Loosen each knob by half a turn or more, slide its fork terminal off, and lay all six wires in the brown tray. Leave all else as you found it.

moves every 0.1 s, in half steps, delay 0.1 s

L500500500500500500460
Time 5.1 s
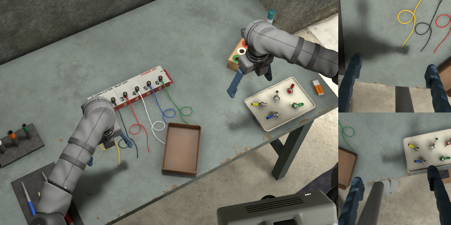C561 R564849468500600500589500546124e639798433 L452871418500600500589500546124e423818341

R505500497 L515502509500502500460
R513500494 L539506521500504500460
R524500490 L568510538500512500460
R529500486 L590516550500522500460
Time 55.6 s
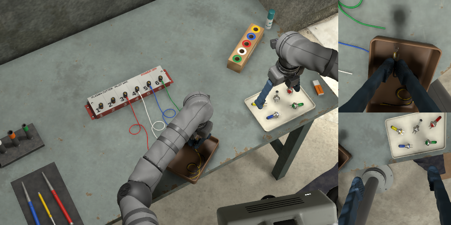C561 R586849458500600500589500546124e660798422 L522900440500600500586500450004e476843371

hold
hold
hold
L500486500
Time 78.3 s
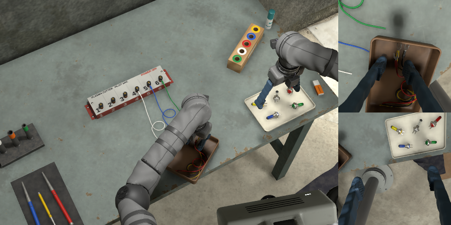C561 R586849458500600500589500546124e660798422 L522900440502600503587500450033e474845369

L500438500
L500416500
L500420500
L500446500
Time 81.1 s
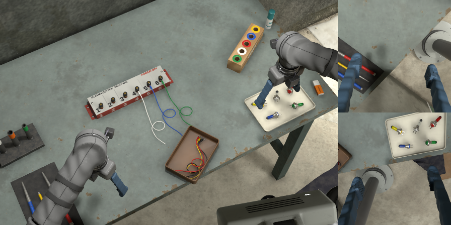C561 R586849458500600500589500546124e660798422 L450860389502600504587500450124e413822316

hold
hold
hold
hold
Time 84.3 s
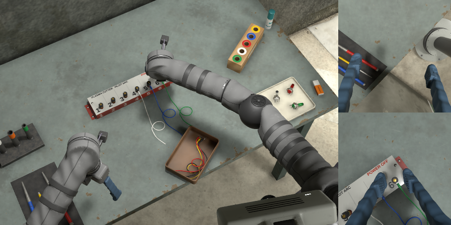C561 R492883505498587549600500504033e562817426 L446860387502600503587500450124e412822313

R496536505
R496538505
R498534504
R499528503
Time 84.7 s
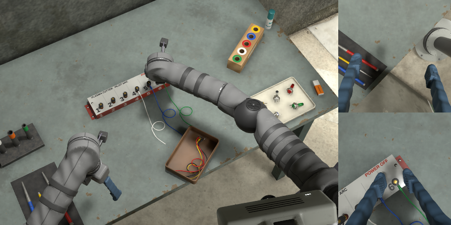C561 R492889505498587548600500504033e559819424 L447860387501600503587500450124e412822313

R498518501
hold
hold
hold
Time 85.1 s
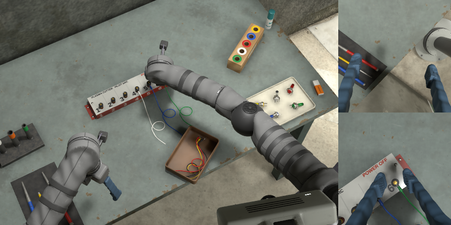C561 R491892506498587549600500504033e557821422 L447860387502600503587500450124e412822313

R500500500500500500467
hold
R500502500
hold
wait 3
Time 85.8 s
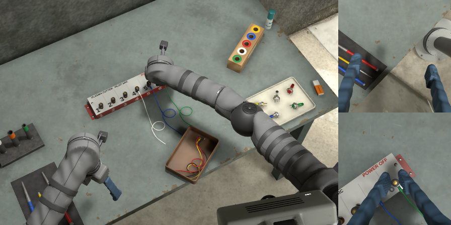C561 R491892506498587549600500504015e556821422 L446860387502600503587500450124e412822313

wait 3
R500500500500496500500
R498500501500480500500
R496500500500458500500
R494500499500436500500
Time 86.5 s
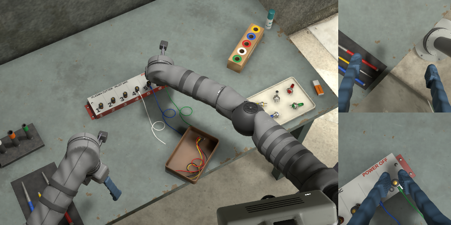C561 R491892506497587549600500507015e558821423 L446860387502600503587500450124e412822313

R494500499500420500500
R493500497500412500500
R493500497500410500500e560508521
R494500494500410500500
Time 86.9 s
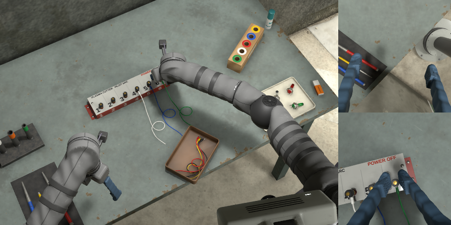C561 R490892505478587543589500546015e573823430 L446860387502600503587500450124e412822313

R494500494500410500500
R494500494500418500500
R497500495500430500500
R498500497500454500500
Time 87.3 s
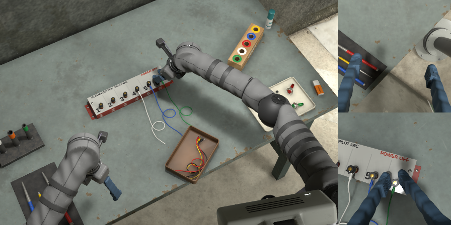C561 R489892505459588526554500584015e577824431 L447860387502600503587500450124e412822313

hold
hold
hold
hold
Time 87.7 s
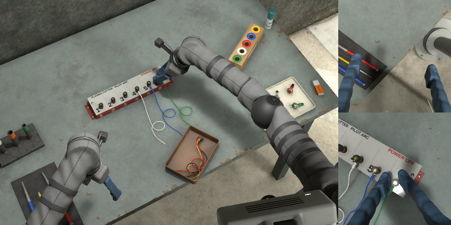C561 R489892504455588517536501593015e572824429 L447860387502600503587500450124e412822313

hold
R500500500502500499512
hold
hold
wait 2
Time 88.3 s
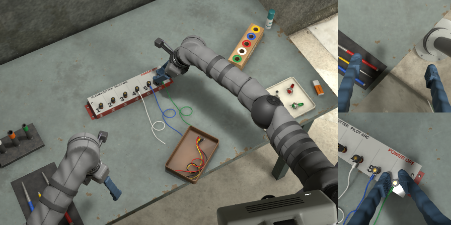C561 R489892504455588517536500593015e572824430 L447860387502600503587500450124e412822313

hold
R501500502500514500500
R502498503500540500500
R503498505500568500500
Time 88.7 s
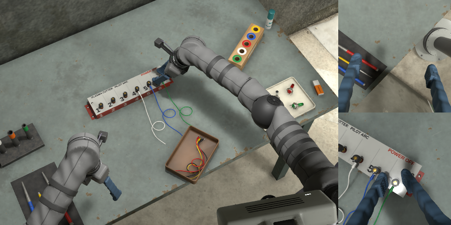C561 R489892504456588518538500593027e573824430 L446860387502600503587500450124e412822313

R503498505501588502500
R503498505501600502500e491484501
R506500506501610502500
R508500505501610502500
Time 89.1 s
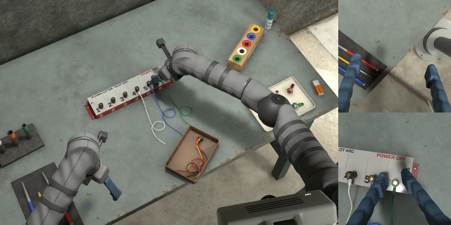C561 R490892505468588536574500567027e577824431 L447860387502600503587500450124e412822313

R507500503500604500500
R508500502500584500500
R504500500500552500500
R503500498502526499500
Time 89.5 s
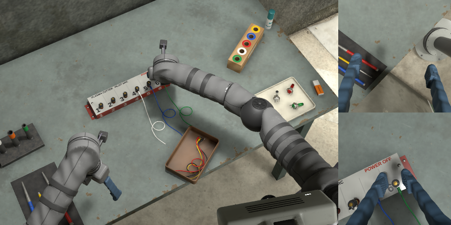C561 R491892506492588548599500515027e561821425 L447860387501600503587500450124e412822313

hold
hold
R500500500
R500500500500500500473
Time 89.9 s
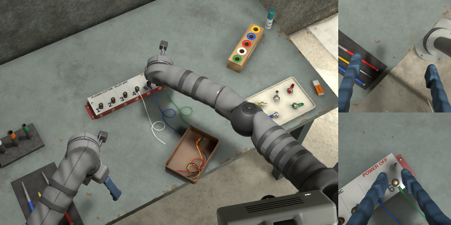C561 R491892506498587549600500503027e556821422 L446860387502600503587500450124e412822313

hold
hold
hold
hold
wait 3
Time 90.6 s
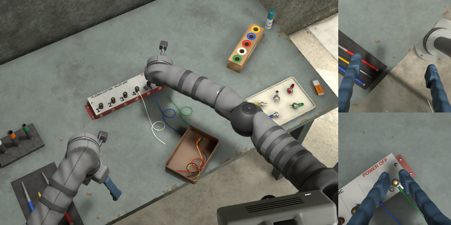C561 R491892506498587549600500503015e556821422 L447860387502600503587500450124e412822313

R500500500500498500500
R498500501500482500500
R496500500500462500500
R494500499500440500500
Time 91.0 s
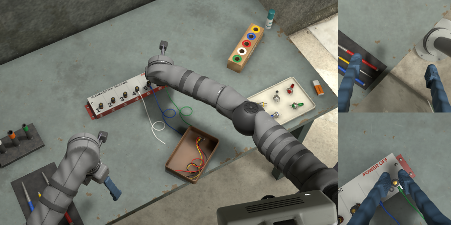C561 R491892506496587549600500508015e558821423 L446860387502600503587500450124e412822313

R494500499498424501500e593508543
R493500497498414501500e583506535
R493500497498410501500
R492500495500408500500
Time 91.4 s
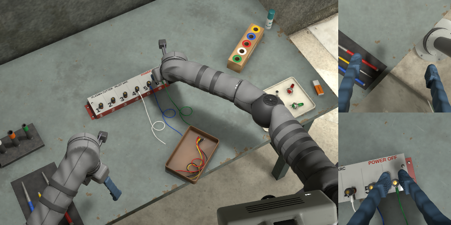C561 R490892505476588542587500549015e572822430 L446860387502600503587500450124e412822313

R494500494500410500500
R494500494501416502500
R497500495501426502500
R497500495503448501500
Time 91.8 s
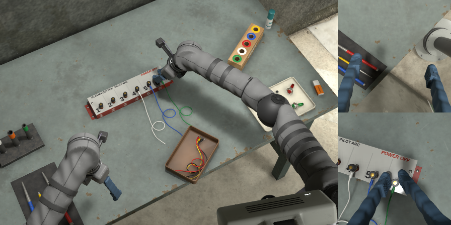C561 R489892505458588524551501586015e577824431 L447860387502600503587500450124e412822313

hold
R499500498502490499500
hold
hold
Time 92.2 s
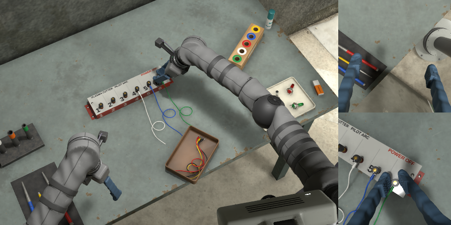C561 R489892504454587517536500593015e573824430 L447860387502600503587500450124e412822313

hold
R500500500502500499512
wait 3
R500500500
hold
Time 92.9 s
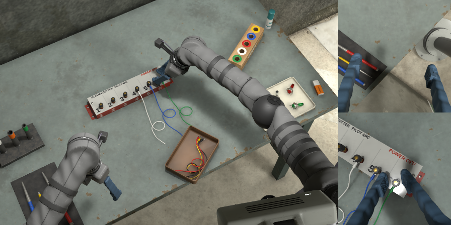C561 R489892504454587517536500593027e573824430 L446860387502600503587500450124e412822313

R501500502500510500500
R502498503500536500500
R503498505500562500500
R503498505500586500500
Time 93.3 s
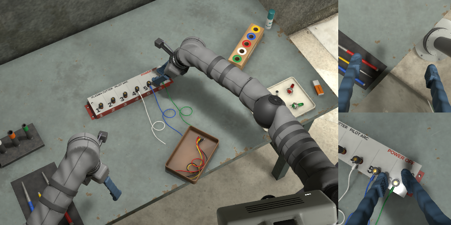C561 R489892504456587520542500591027e574824430 L446860387502600503587500450124e412822313

R505500504500598500500e491482501
R505500504500608500500
R508500505500612500500
R508498505501606502500
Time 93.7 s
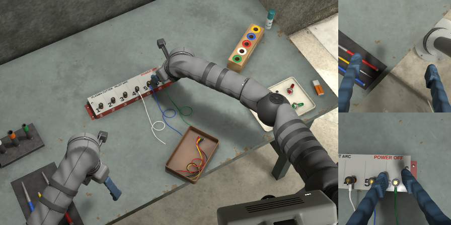C561 R490892505473588539582500558027e575823431 L447860387502600503587500450124e412822313

R507500503501590502500
R506500501502558499500
R504500500502530499500
hold
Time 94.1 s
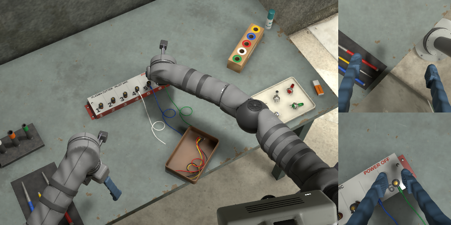C561 R491892506496588548600500508027e559820424 L446860387501600503587500450124e412822313

hold
hold
R500500500500500500473
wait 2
R500500500
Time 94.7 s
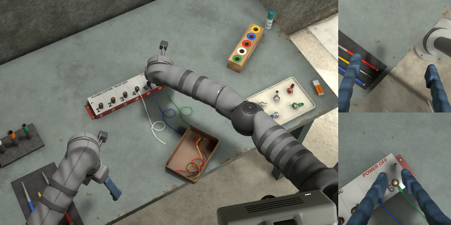C561 R491892506498587549600500504027e557820422 L446860387502600503587500450124e412822313

hold
hold
hold
R497500499500486500500
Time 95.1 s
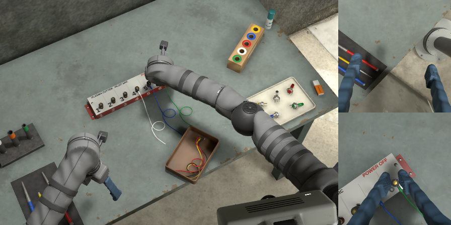C561 R491892506498587549600500504015e557820422 L446860387502600503587500450124e412822313

R497500499500466500500
R494500499500444500500
R494500499498426501500e588506542
R493500497498416501500
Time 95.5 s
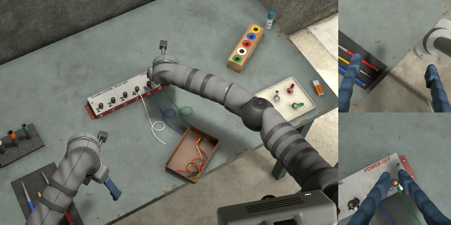C561 R491892506488587548597500524015e564821426 L447860387502600503587500450124e412822313

R492500495500412500500
R492500495500410500500
R494500494500408500500
R494500494500414500500
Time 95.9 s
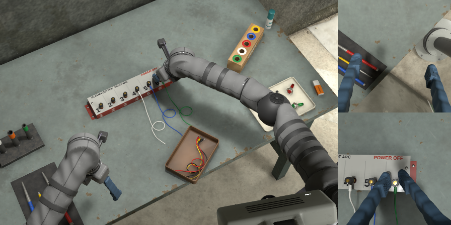C561 R490892505467588535573500569015e576823431 L447860387502600503587500450124e412822313

R496500493500424500500
R497500495503444501500
hold
hold
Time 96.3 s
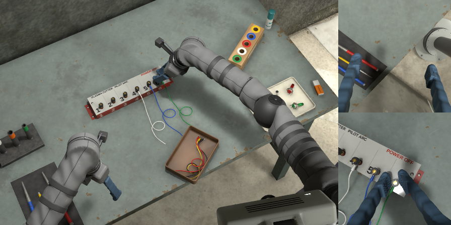C561 R489892504455587518539501592015e574824430 L446860387502600503587500450124e412822313

R499502498502496499500
hold
hold
hold
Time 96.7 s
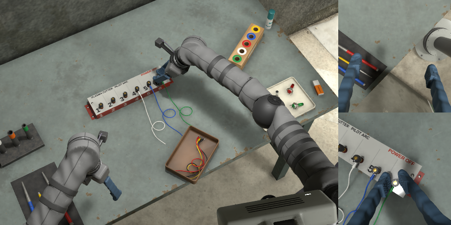C561 R489892504454587517536500593015e573824430 L447860387502600503587500450124e412822313

R500502500500500500510
hold
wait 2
R503498501501506497500
R510498496499530494500
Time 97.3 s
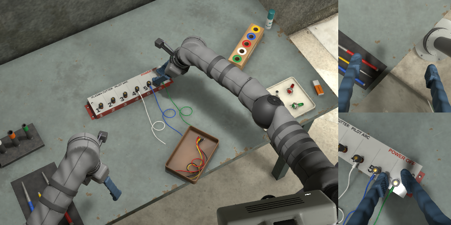C561 R489892504454587517536500593025e573824430 L446860387502600503587500450124e412822313

R516498492496554490500
R520500487494572490500e533486515
R518502484492578491500
R515508479490580492500
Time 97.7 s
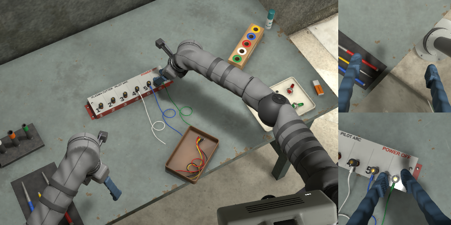C561 R491892503463589526557500582025e578824432 L447860387502600503587500450124e412822313

R512514478489574493500
R509520480487552491500
R505522485489528493500
hold
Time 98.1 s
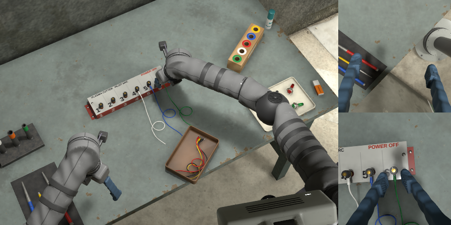C561 R493894500480592532586501552025e574821431 L447860387502600503587500450124e412822313

hold
R499502498499500498500
R500502500
hold
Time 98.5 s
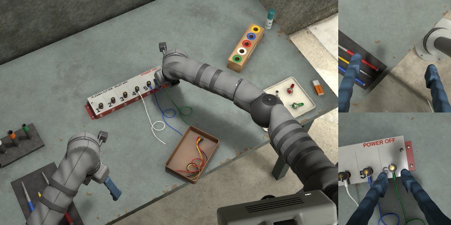C561 R494896499483594530588500548025e571822430 L447860387501600503587500450124e412822313

R500500500500500500475
hold
hold
hold
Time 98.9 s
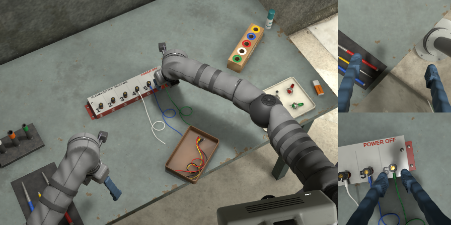C561 R494896499483594530588500548024e571822429 L446860387502600503587500450124e412822313

hold
R500500500
hold
R502500496
R505500490
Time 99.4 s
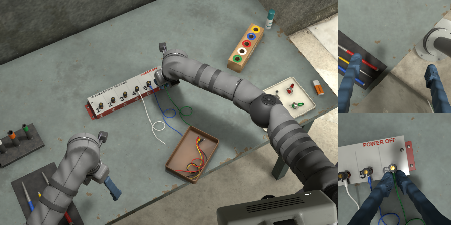C561 R494896499483594530588500548004e571822429 L446860387502600503587500450124e412822313

R510500482
R515500474
R519496469
R519488467
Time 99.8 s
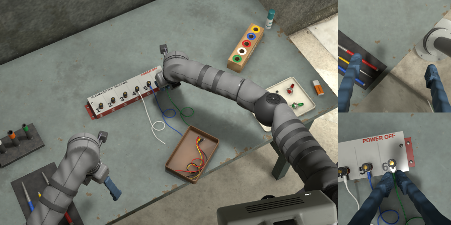C561 R495896496483594531588500548004e575822431 L446860387502600503587500450124e412822313

R517468471496504500500
R512446478493510500500
R508418483489520502500e510450513
R507394481485528502500
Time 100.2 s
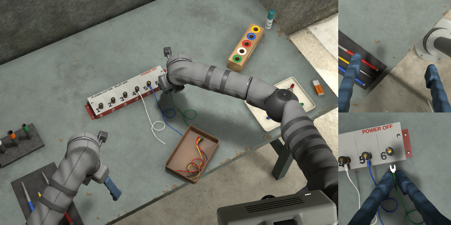C561 R498891491484594530589501546004e583821434 L447860387502600503587500450124e412822313

R511378479483534503500
R513370475482536502500
R513368468482536502500
R515366460482536502500
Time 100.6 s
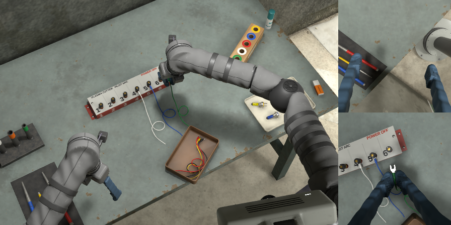C561 R500873488486596525595506529004e584810436 L447860387502600503587500450124e412822313

R519372448484536501500
R525380435483538499500
R531396417483538499500
R535412401483538499500
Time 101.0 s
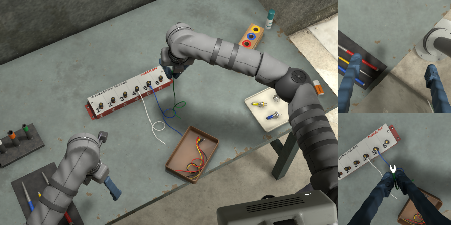C561 R503851480490598519599509508004e586797437 L446860387502600503587500450124e412822313

R538432387483538499500
R539448377483538496500
R540464371483538496500
R542476368482538494500
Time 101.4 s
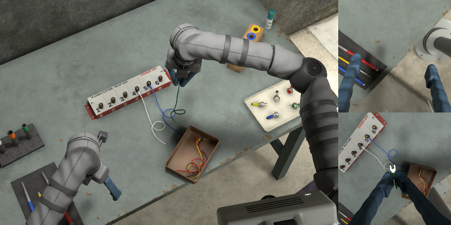C561 R509838463493599513599509485004e594785437 L446860387502600503587500450124e412822313

R542488368482538494500
R542498368482538494500
R537508378485536495500
R531514395488532496500
